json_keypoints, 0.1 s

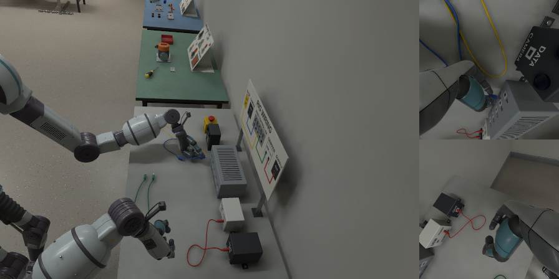R 792 -97 969, 22 70 -67, 42 -69 -58, 8, tips 24 38 133, 26 79 136, 9 54 92. L 849 449 855, 84 -52 -14, 18 1 98, 0, tips 21 -44 153, 27 -71 155, 9 -56 78. Base. Camera 858 -610 1885, 2 76 -65, 99 9 14
{"right": {"points": [765.6, -181.3, 1050.1, 786.4, -87.0, 977.4, 798.5, -106.6, 960.9], "thumb": [24.2, 37.8, 133.3], "index": [26.0, 79.1, 135.7], "middle": [8.9, 53.9, 92.5]}, "left": {"points": [748.2, 511.9, 872.5, 850.9, 449.6, 865.0, 847.3, 449.3, 845.3], "thumb": [20.5, -43.6, 153.2], "index": [26.7, -71.1, 155.5], "middle": [8.7, -56.0, 78.4]}, "base": [0.0, 0.0, 0.000]}

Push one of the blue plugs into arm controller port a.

{"right": {"points": [765.6, -181.7, 1050.0, 786.5, -87.5, 977.3, 798.4, -107.0, 960.9], "thumb": [24.3, 37.5, 133.3], "index": [26.6, 79.4, 135.8], "middle": [8.9, 53.9, 92.6]}, "left": {"points": [751.8, 510.5, 867.4, 856.4, 451.4, 860.0, 852.4, 450.1, 840.4], "thumb": [24.0, -65.0, 146.1], "index": [28.2, -48.3, 146.3], "middle": [8.7, -56.1, 78.3]}}
